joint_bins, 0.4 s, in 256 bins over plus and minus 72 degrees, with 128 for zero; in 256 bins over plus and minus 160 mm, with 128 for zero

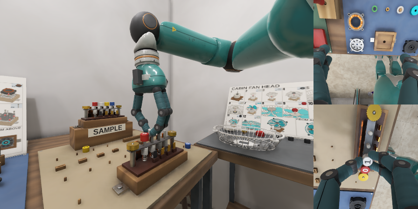R joints 90 88 -49 132 -75 97 56, 367 -259 100, -5 -3 -100, -98 -21 5, 9, tips 0 -13 145, 12 13 147, -12 14 146. L joints 141 90 -83 108 -60 106 -39, 423 285 272, 0 0 -100, 0 -100 0, 126, tips 0 75 145, 12 -74 147, -12 -74 147. Torso joints 393. Base. Head -46 1. Camera 160 -65 163, 70 -72 -2, -72 -70 0

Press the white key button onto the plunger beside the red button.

126 128 127 128 126 127 128 0 128 128 128 128 128 128 128 128 128 128 128 128 128 128 128 128 255 128 128 128 128 128 128 128 128 128 128 128 128 128 128 128
